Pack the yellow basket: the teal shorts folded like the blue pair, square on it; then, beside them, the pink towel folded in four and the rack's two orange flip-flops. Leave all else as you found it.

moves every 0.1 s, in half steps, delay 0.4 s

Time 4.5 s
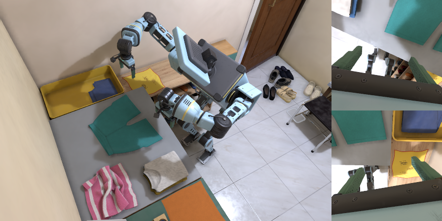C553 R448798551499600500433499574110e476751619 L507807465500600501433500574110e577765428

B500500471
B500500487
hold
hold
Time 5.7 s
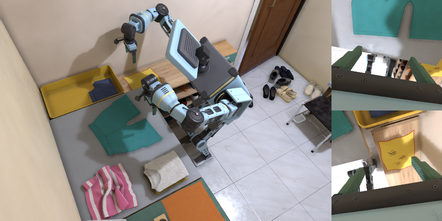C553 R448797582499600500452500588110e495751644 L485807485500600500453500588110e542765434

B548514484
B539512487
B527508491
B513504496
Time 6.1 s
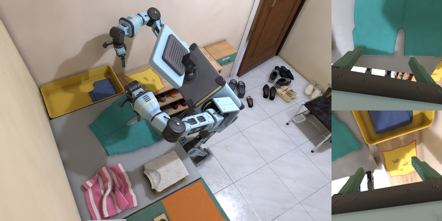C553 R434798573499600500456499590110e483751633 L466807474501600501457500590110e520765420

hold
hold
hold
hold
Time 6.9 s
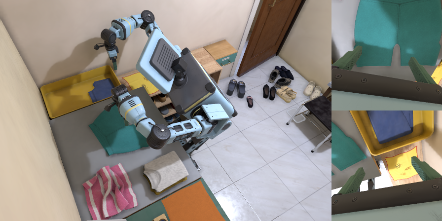C553 R421798566499600500460499592110e473751624 L450807466501600500461500592110e501765409

L489526474500530500489
L487532469500534500500
L486530470500534500495
L486530470500536500500
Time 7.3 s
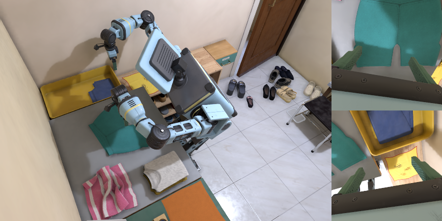C553 R421798566499600500460499592110e473751624 L450808466500600500462500592110e501765409

L487530469500536500494
L487530469499534502500
L488530471499534502495
L488530471498534499500e502514492
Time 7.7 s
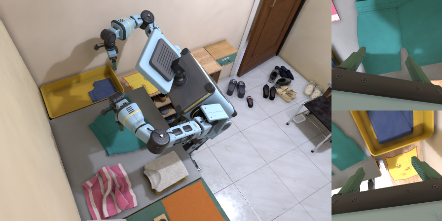C553 R421798566499600500460499592110e473751624 L447814460501600501483499599094e501770406

L486530470498534499495e505514489
L486530470500534500500e505514489
L487532469500534500494e503520490
L486528470500534500500e505520489
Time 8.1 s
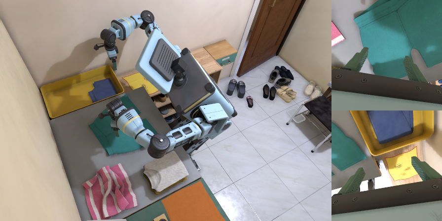C553 R421798566499600500460499592110e473751624 L444821452500600500514500599083e502775403

L488530471500534500495
L486530470499534502500
L489532470500534500494
L487530469500536500500
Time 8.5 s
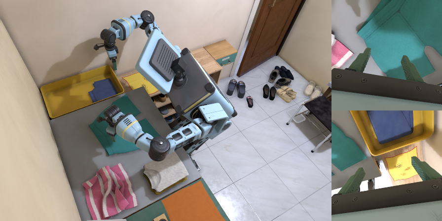C553 R421798566499600500460499592110e473751624 L441828446501600500539500592072e503779401

L486530470500536500495
L486530470499534502500
L488528471499532502500
L493518483500520500500
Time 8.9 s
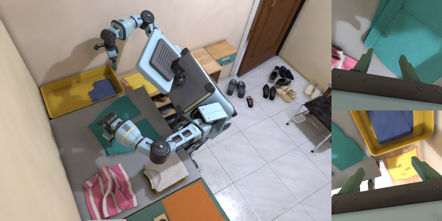C553 R421798566499600500460499592110e473751624 L438834439501600500561499579061e503783399

hold
hold
hold
hold
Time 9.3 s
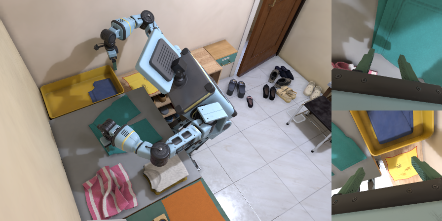C553 R421798566499600500460499592110e473751624 L435841433500600500579500561056e504788398

hold
R499498502
R499498506499502502500
R499496511496506503500
R498494513495508502500
R498490517494508504500
R496490521494510504500
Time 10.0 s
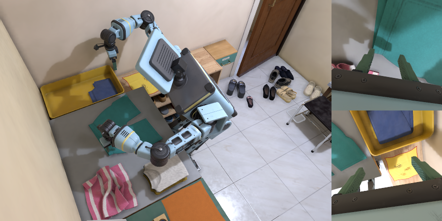C553 R421798566499600500460499592110e473751624 L435841433500600500579500561056e504788398

R497490523493512505500
R498490526491514504500
R497490528488514505500
R497490528488516505500
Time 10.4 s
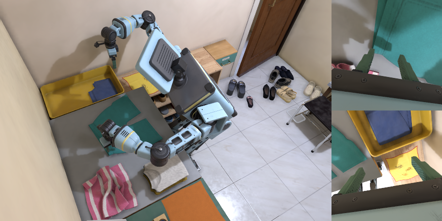C553 R421796569497600497465502594110e474753627 L435841433500600500579500561056e504788398

R497490528488518505500
R497492528486518506500e516540526
R497494528484518505500e514546525
R496496525482516504500e509554522
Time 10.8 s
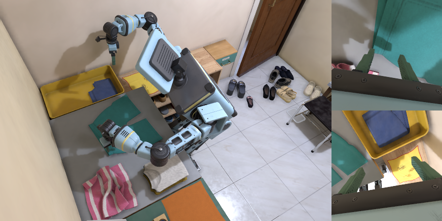C553 R420794574494599491473506596110e478759632 L435841433500600500579500561056e504788398

R494498520480516503500e505562521
R495500515480516503500e501566516
R493500510479516503500e495564509
R492500503479514503500
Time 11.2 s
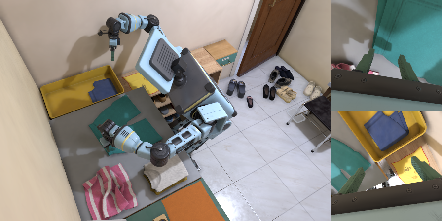C553 R419792581486597481487518598110e481769638 L435841433500600500579500561056e504788398

R489500495477514502500
R487500486477512502500e474568489
R487498478477508502500e464568477 Le500492500
R486492466477506502500e459562470
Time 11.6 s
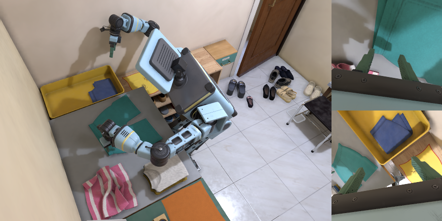C553 R418791584480592467498533594110e481783641 L435841433500600500579500561056e504788398

R486488457478504500500e451556459
R484488443478498500500e443554449
R484496413479484503500e439546440
R489514376482462504500e437542430
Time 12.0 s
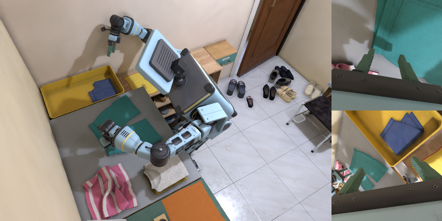C553 R416791582476585453505549587110e475798639 L435841433500600500579500561056e504788398

R501528348485446508500e437538421
R513530338487442512500e440530415
R526526338490442511500e444522411
R541522339494442512500e446512403
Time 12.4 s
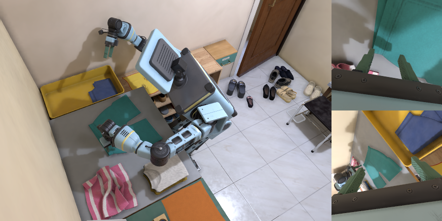C553 R412789569477576439503563577110e463809628 L435841433500600500579500561056e504787398

R555518344497442514500e449500398
R565516349501444516500e455496394
R575512357502444519500e461484395
R587512365503444520500e469476394
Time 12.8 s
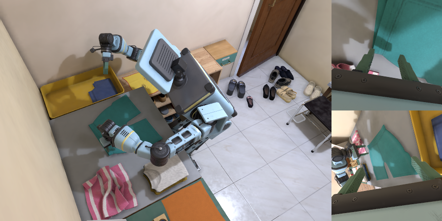C553 R415795535501569428468569565110e450816610 L435841433500600500579500561056e504787398

R595512375505444521500e476468393
R601516385506446523500e484464395
R603518400506448523500e491460403
R604522414508450524500e498458407
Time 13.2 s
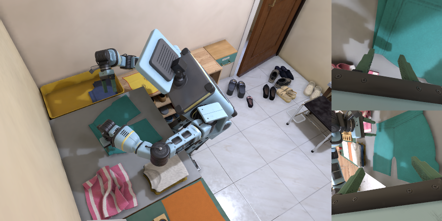C553 R428798501523571433436563544110e439814586 L435841433500600500579500561056e504787398

R600526427509454527500e505456411
R595530436509456527500e510456418
R589534449510458525500e515454422
R583536459511460526500e519454427
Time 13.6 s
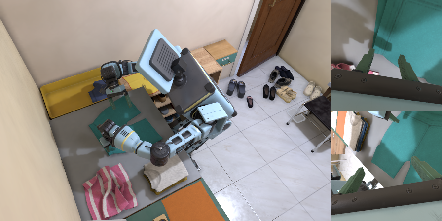C553 R447801478534578447415550519110e435806563 L435841433500600500579500561056e504787398

R574538468512462524500e523456433
R566540475512464524500e525458437
R556540482511468523500e525464446
R548538486510472521500e527464451
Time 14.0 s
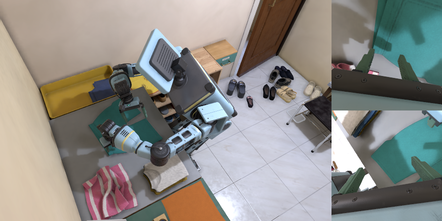C553 R471808462532589468405530487110e437796545 L435841433500600500579500561056e504787398

R539534490510474521500e526470457
R531534496511476519500e527472460 L500500500
R526532498510480516500e523478467
R521524497506484514500e520480474
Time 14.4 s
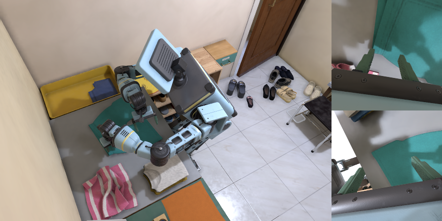C553 R486817456521596484408514463110e443787531 L435841433500600500579500561056e504787398

R516522499507486513500e517484480
R511518501506488510500e516486481
R508514502504492509500e511486488
R506510501502494505500
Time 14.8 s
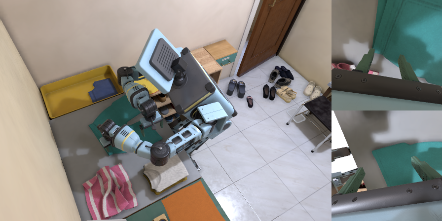C553 R493825454509599495415505448110e449781522 L435841433500600500579500561056e504787398

R503504499
R500502500
hold
R500500500
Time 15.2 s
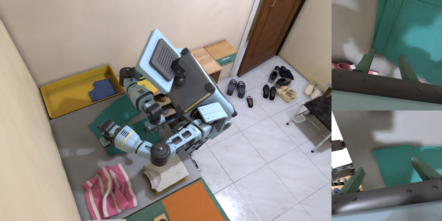C553 R496829454501600500420501440110e452778518 L435841433500600500579500561056e504787398

hold
R500504500502500501486
R501516498 L502504501
R504530497500500500474 L502510501
R504536497 L502512501
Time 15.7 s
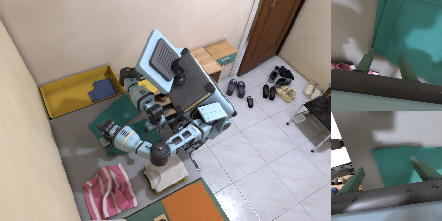C553 R496830454500600500421500439110e452778517 L435841433500600500579500561056e504787398

R504536497500500500486 L502510501
R504536497 L502510501
R502536496500500500486 L502510501
R502536496 L502510501
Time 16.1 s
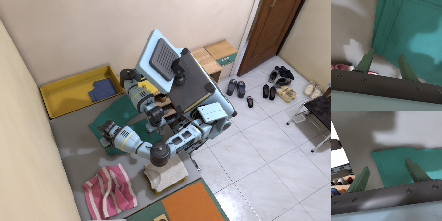C553 R497834454500600500421500439083e453779517 L435842433500600500579500561056e504787397

R502534496e503512495 L502512501
R503528499 L502516501
R500522500499500502500 L502518501
R500514500 L500514500
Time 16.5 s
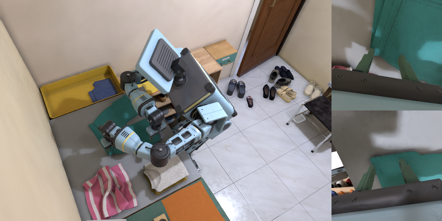C553 R498842453500600500421500439056e453784515 L436844434500600500579500561056e504789397

R500508500 L500508500
R500506500 L500506500
R500506500 L500506500
R500504500 L500504500
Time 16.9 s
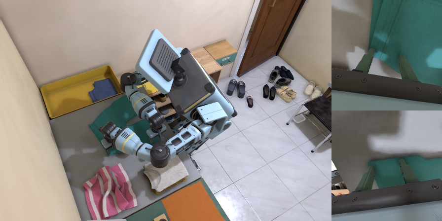C553 R498847453500600500421500439056e453787515 L436847434500600500579500561056e504790397

L500502500
hold
hold
R500506500 L500502500
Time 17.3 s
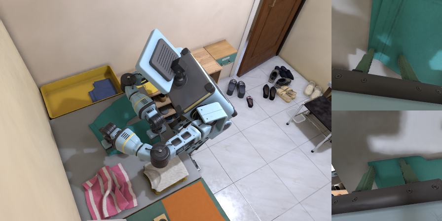C553 R498849453500600500421500439056e453787515 L436849434500600500579500561056e504791397

L500504500
R500506500 L500504500
hold
L500502500
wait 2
